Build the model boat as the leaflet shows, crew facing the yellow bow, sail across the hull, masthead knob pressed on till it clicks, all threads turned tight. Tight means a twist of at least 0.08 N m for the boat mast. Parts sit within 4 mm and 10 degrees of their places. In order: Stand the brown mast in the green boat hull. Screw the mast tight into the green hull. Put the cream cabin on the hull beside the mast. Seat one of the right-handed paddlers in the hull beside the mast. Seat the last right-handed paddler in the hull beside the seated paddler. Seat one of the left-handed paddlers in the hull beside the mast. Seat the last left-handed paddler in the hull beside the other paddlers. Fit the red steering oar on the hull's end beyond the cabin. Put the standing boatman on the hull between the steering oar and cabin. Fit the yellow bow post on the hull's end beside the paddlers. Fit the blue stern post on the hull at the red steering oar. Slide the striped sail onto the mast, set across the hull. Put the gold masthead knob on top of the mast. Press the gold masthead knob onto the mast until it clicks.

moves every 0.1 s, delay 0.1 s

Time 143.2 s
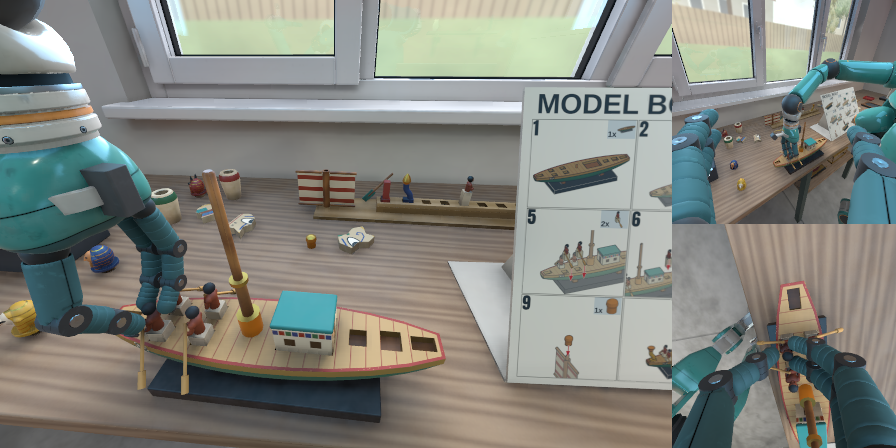C533 R459545289502600497520502598011t500486646i512513647m488513647e526462303 L403462238563511577578500437126t500575645i512426647m488426647e394520167 E480533

hold
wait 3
R500493500
R500480500
R500464500
R500449500e505468500
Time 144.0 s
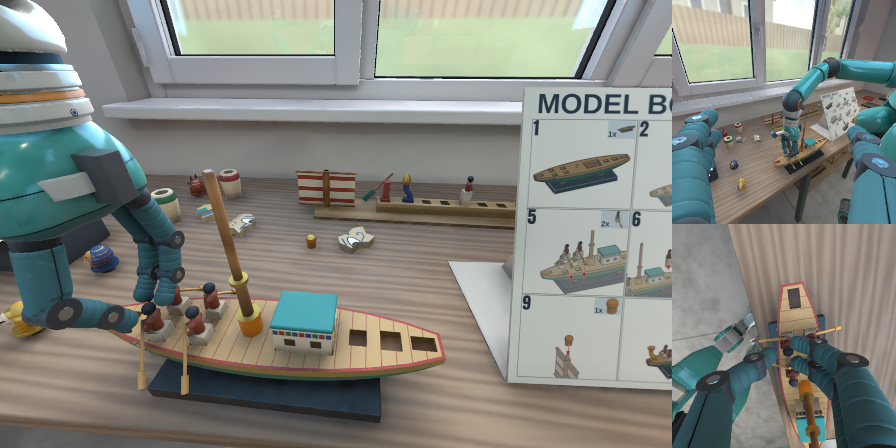C533 R459539289502600497520502598012t500485646i512514647m488514647e527457304 L403462238563511577578500437126t500575645i512426647m488426647e394520167 E480533

R501440500e506463499
R502438501500501500500e508464497
R512446507502504499500
R527456517505510500500
R540474526506516500500
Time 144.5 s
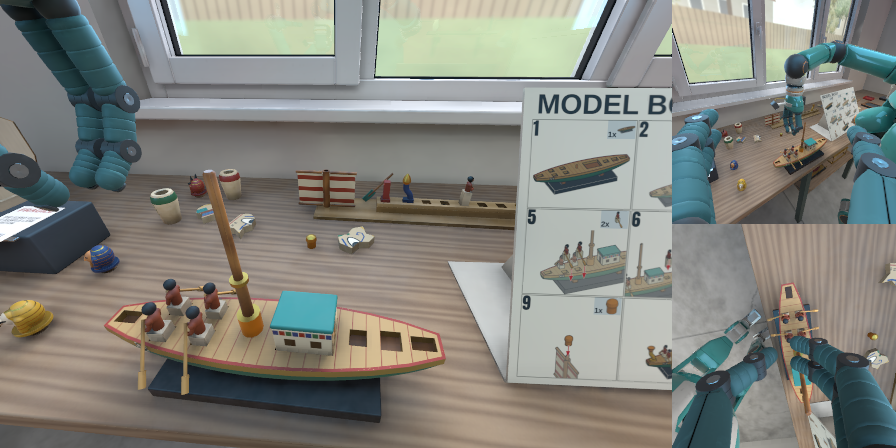C533 R462509292502600500524500597012t500485646i512514647m488514647e536439304 L403462238563511577578500437126t500575645i512426647m488426647e394520167 E480533

R548490532508519501500
R551501534509520502500e550489507
R551504534509520502500e551492504
R551504534509520503500e550494500
R551504534509520504500
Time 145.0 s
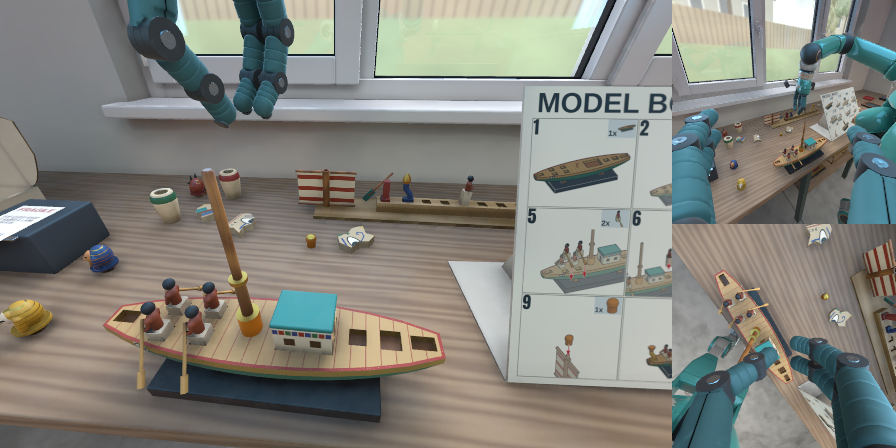C533 R489505309501599515557487581012t500485646i512514647m488514647e564432307 L403462238563511577578500437126t500575645i512426647m488426647e394520167 E480533

R551505534509520504500
R552505534509520505500
R551505534509519506500
R552505534509519506500e548503485
R551504534509519507500
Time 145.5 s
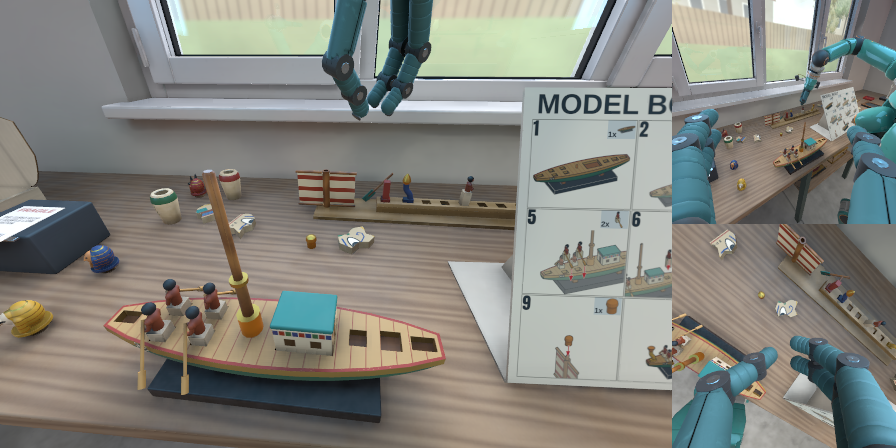C533 R517508328499595531584484551012t500485646i512514647m488514647e592434302 L403462238563511577578500437126t500575645i512426647m488426647e394520167 E480533

R551504534509519508500
R551505534509519508500
R551504534509518509500
R551504534509518510500e534505476
R552505534509518511500
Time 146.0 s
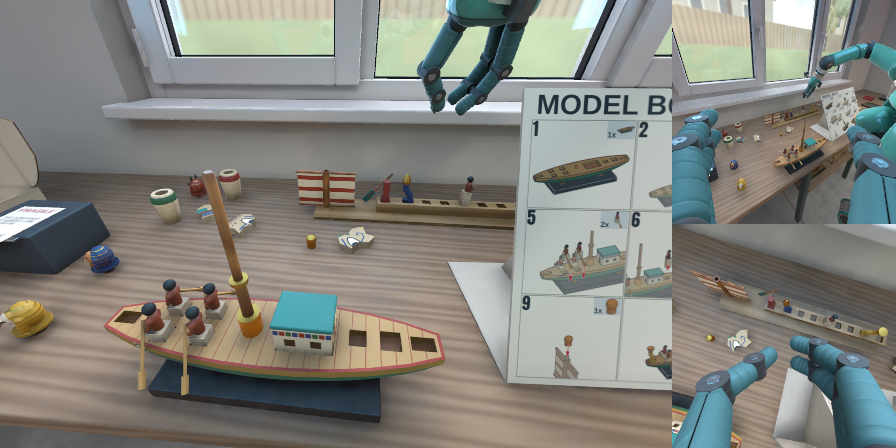C533 R545510347498588547598493516012t500485646i512514647m488514647e613439290 L403462238563511577578500437126t500575645i512426647m488426647e394520167 E480533

R544504529508515509500
R531502520506510506500
R516501511503505504500
R505500504
hold
